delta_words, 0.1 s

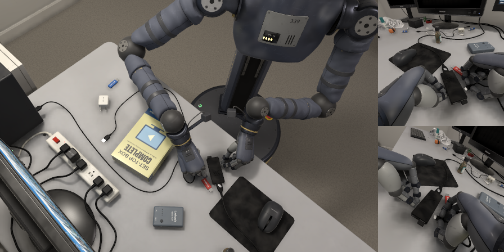R 117 1029 394, 32 95 6, 31 -5 -95, 0, tips 18 34 106, 19 55 108, 6 44 66, -10 42 59, -22 40 54. L 192 1013 410, -50 86 -11, -21 0 98, 0, tips 15 -43 124, 17 -54 126, 6 -43 71, -10 -40 63, -21 -40 57. Base. Camera 1028, 6 88 48, 100 -7 0

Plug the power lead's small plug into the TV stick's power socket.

R right 0 ccw 2t500503499i501495498m500500500r500500500l500500500 L left 3 down 1 tipaway 0t500496498i500504498m500500498r500500498l500500498 B500500500
